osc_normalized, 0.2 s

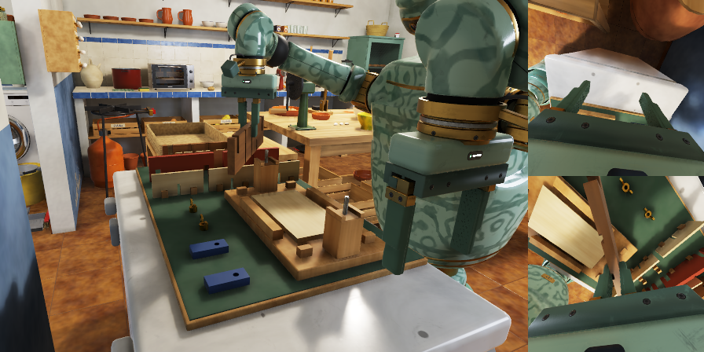R 517 -92 194, -1 0 -100, 86 -50 0, 13. L 468 393 166, -1 0 -100, 100 9 -1, 88. Base. Camera 740 632 347, -32 -89 -32, -94 33 4

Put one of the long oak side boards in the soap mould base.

[-0.025, 0.329, -0.017, 0.002, -0.010, 0.445, 1.00, 0.000, 0.000, 0.000, 0.000, 0.000, 0.000, -0.60, 0.000, 0.000, 0.000]
